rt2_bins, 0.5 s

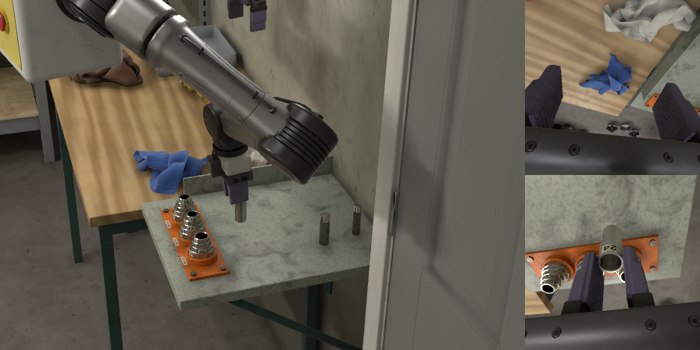R 291 -188 144, 10 -1 -99, -20 -98 -1, 23. L 562 239 329, 0 0 -100, 0 -100 0, 94. Camera -450 -1513 1057, 45 74 -50, 86 -51 1

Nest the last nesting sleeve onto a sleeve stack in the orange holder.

0 63 132 122 128 128 128 223 128 128 128 128 128 128 0
